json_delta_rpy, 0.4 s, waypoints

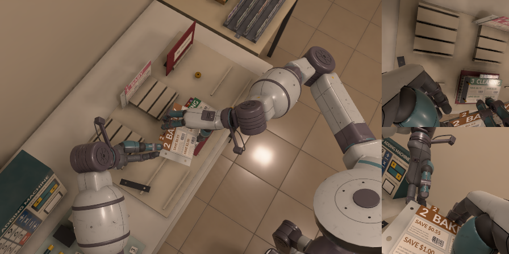R 688 42 195, 32 18 -93, 83 41 37, 105, tips 21 -3 153, 30 123 155, 5 121 154. L 711 156 218, -54 -80 -26, -33 -9 94, 16, tips 21 -40 153, 29 -76 154, 6 -76 154. Base. Camera 413 494 1386, 20 -37 -91, -76 -64 9

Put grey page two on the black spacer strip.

{"right": {"position": {"x": 7.6, "y": -27.5, "z": -22.0}, "rotation": {"roll": -1.3, "pitch": 4.4, "yaw": -4.6}, "grip": 0.76, "thumb": {"thumb_x": 0.4, "thumb_y": 10.6, "thumb_z": 1.5}, "index": {"index_x": -0.5, "index_y": -8.0, "index_z": 1.7}, "middle": {"middle_x": 0.1, "middle_y": -2.4, "middle_z": 0.1}}, "left": {"position": {"x": -14.6, "y": 65.3, "z": 18.3}, "rotation": {"roll": 6.5, "pitch": -15.4, "yaw": -4.5}, "thumb": {"thumb_x": 0.2, "thumb_y": -0.1, "thumb_z": 0.1}, "index": {"index_x": 0.0, "index_y": -0.3, "index_z": 0.0}, "middle": {"middle_x": 0.0, "middle_y": -0.3, "middle_z": 0.0}}, "base": {"forward": 0.9, "left": 0.2, "turn_left": 0.0}}
